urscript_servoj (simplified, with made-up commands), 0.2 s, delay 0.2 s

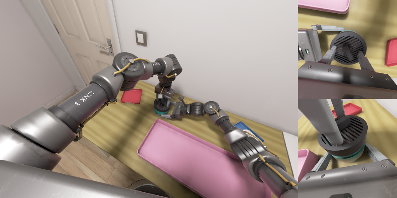R joints 42 17 -42 64 -54 -1 -155, 616 -21 20, 24 83 -50, 96 -27 0, 105. L joints 90 -13 -119 40 -70 22 122, 623 8 91, 0 0 -100, 43 91 0, 67. Torso joints 742. Base. Camera 128 14 656, 66 12 -74, 17 -98 0
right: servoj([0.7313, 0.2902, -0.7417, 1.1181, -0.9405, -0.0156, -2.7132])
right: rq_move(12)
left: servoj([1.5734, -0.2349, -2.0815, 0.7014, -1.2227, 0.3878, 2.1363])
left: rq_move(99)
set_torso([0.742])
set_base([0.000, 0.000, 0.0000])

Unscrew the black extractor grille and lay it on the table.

right: servoj([0.7307, 0.2910, -0.7408, 1.1203, -0.9406, -0.0148, -2.7129])
right: rq_move(25)
left: servoj([1.6395, -0.2381, -2.2599, 0.8215, -1.0550, 0.5088, 1.3582])
set_base([0.000, 0.000, -0.0004])
